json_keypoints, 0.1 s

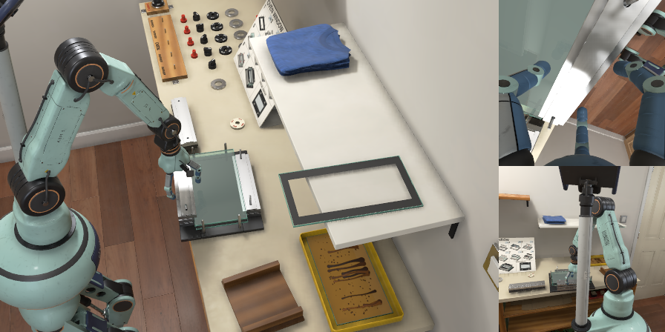R 353 124 80, 7 0 -100, -99 8 -7, 93, tips 0 -54 147, 47 27 147, -47 27 147. Base. Camera 318 -1151 1491, 14 67 -73, 97 -23 -3
{"arm": {"points": [345.1, 125.0, 200.2, 409.3, 120.2, 84.3, 297.3, 128.8, 76.6], "thumb": [0.0, -54.4, 146.9], "index": [47.1, 27.2, 146.9], "middle": [-46.6, 27.5, 147.1]}, "base": [0.0, 0.0, 0.000]}

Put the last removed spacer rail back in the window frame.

{"arm": {"points": [347.3, 141.4, 227.9, 412.6, 127.7, 112.2, 297.8, 151.8, 104.2], "thumb": [0.0, -56.6, 146.9], "index": [49.5, 28.5, 146.8], "middle": [-49.0, 28.7, 147.0]}}
